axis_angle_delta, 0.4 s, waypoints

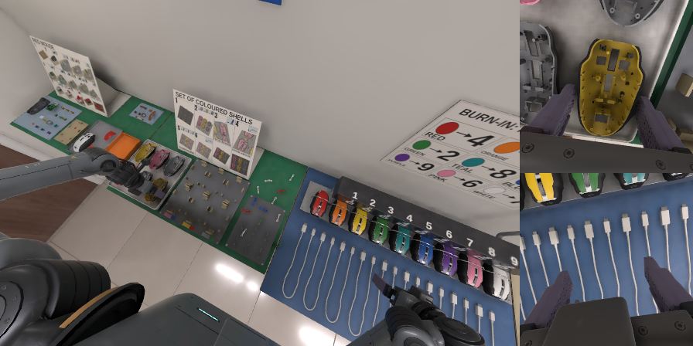R 296 -403 147, 34 0 -94, 0 -100 0, 94. L 234 573 32, 0 0 -100, 1 -100 0, 77. Base. Head 25 66. Camera 214 25 795, 37 17 -91, 42 -91 0

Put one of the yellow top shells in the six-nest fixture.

right position: 0.0 0.0 0.0
left position: 0.0 0.0 0.0; gripper: 6.2
base: 0.0 0.0 0.0
head: -0.1 0.0
